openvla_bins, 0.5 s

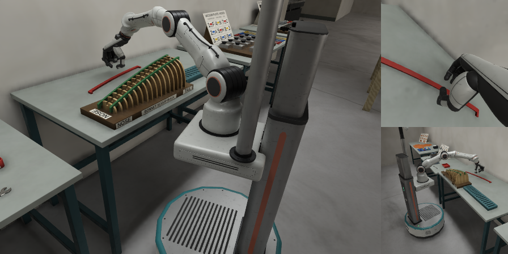R -445 -346 1539, -1 87 49, -92 -20 35, 13, tips 24 42 155, 24 91 157, 9 62 105, -14 57 94, -30 55 84. Base. Camera 1381, 6 -86 -51

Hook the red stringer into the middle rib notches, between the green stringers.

122 152 144 128 128 128 24 128 128 128 128 128 128 128 128 128 128 128 128 128 128 128 128 128 128
